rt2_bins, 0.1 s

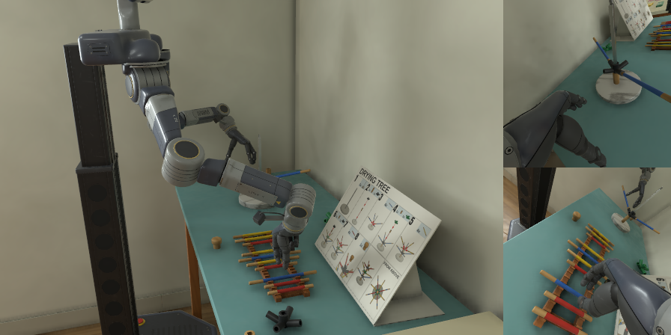R 414 -414 69, 1 -10 -100, -9 99 -10, 18, tips 15 30 125, 23 63 125, 6 63 125, -10 40 66, -21 39 60. L 409 393 116, -16 -26 -95, -88 48 1, 96, tips 15 12 123, 21 -106 124, 4 -106 125, -13 -107 122, -28 -104 102. Base. Camera 158 -1484 718, 15 94 -32, 99 -17 -3

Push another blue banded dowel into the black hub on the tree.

0 128 128 120 128 128 128 207 128 128 128 128 128 128 128 128 128 128 128 128 128 128 128 128 128 128 128 128 128 0 128 128 128 128 128 128 128 128 128 128 128 128 128 128 128 128 128 128
